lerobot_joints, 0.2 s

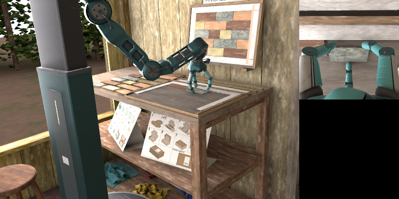R joints 29 31 84 43 -101 109, 542 -167 32, 9 -1 -100, -57 -82 -4, 76, tips 0 -47 152, 40 23 152, -40 23 152. Torso joints 617. Base. Camera -708 -1062 452, 67 68 -29, 69 -72 -8
{"j1.pos": 29.0, "j2.pos": 31.3, "j3.pos": 84.3, "j4.pos": 42.6, "j5.pos": -101.5, "j6.pos": 108.9, "grip.pos": 51, "thumb_x.pos": 0.0, "thumb_y.pos": -46.6, "thumb_z.pos": 152.1, "index_x.pos": 39.8, "index_y.pos": 23.0, "index_z.pos": 152.0, "middle_x.pos": -40.0, "middle_y.pos": 23.1, "middle_z.pos": 152.3, "t1.pos": 616.6, "forward.pos": 0.0, "left.pos": 0.0, "turn_left.pos": 0.0}

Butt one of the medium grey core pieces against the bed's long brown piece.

{"j1.pos": 28.1, "j2.pos": 33.0, "j3.pos": 81.0, "j4.pos": 42.3, "j5.pos": -99.4, "j6.pos": 108.0, "grip.pos": 52, "thumb_x.pos": 0.0, "thumb_y.pos": -47.1, "thumb_z.pos": 152.1, "index_x.pos": 39.9, "index_y.pos": 22.7, "index_z.pos": 152.2, "middle_x.pos": -40.1, "middle_y.pos": 23.0, "middle_z.pos": 152.3, "t1.pos": 616.6, "forward.pos": 0.2, "left.pos": 0.0, "turn_left.pos": 0.0}
